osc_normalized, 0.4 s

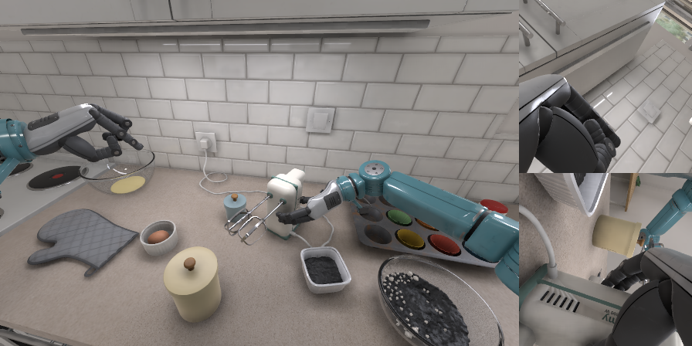R 581 -86 93, 51 69 -52, -79 61 5, 72, tips 12 6 124, 22 92 125, 5 93 125. L 517 241 311, 51 -58 -63, -33 54 -77, 0, tips 21 -44 80, 17 -48 124, 6 -43 75. Base. Head 0 31. Camera 162 1 466, 85 0 -52, 0 -100 0

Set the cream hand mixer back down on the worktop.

[-0.001, 0.002, -0.005, 0.000, 0.000, 0.000, -0.85, 0.005, -0.078, -0.001, -0.004, 0.085, -0.002, -0.005, 0.079, 0.000, 0.000, 0.000, 0.000, 0.000, 0.000, 0.000, 1.00, 0.000, 0.000, 0.000, 0.000, 0.000, 0.000, 0.000, 0.000, 0.000, 0.000, 0.000, 0.000, 0.000, 0.000]
